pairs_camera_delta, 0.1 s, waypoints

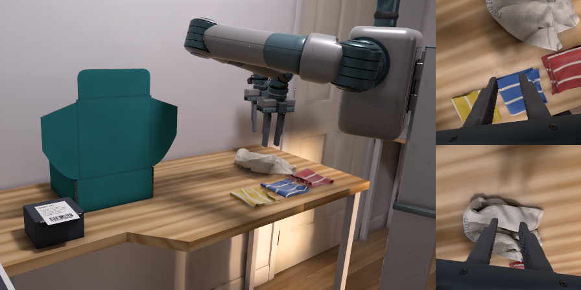R 174 -68 1745, -1 98 20, 96 -5 29, 37. L 190 -9 1508, -9 94 34, 90 -7 42, 38. Base. Camera 547, 6 -96 -27

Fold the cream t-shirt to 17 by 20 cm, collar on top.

R: position x=+29 y=-6 z=+24 rotation rx=-1.1 ry=+0.5 rz=+0.7 | L: position x=+48 y=-10 z=+60 rotation rx=-1.1 ry=-1.1 rz=-1.0 | base forward=+0 left=+0 turn_left=+0.0
